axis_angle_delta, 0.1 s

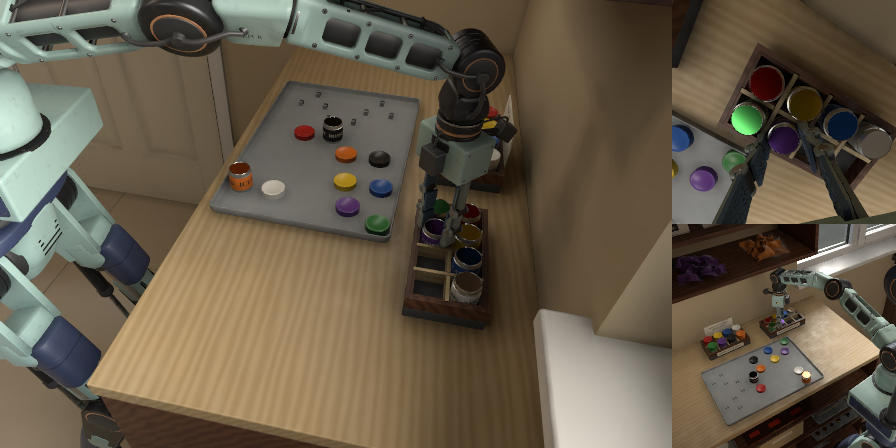R 722 29 72, 1 0 -100, 65 -76 1, 42. Base. Camera 613 -589 637, -7 72 -69, 99 12 3

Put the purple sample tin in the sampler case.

position: 0.0 0.0 0.0; gripper: 5.6
base: 0.0 0.0 0.0
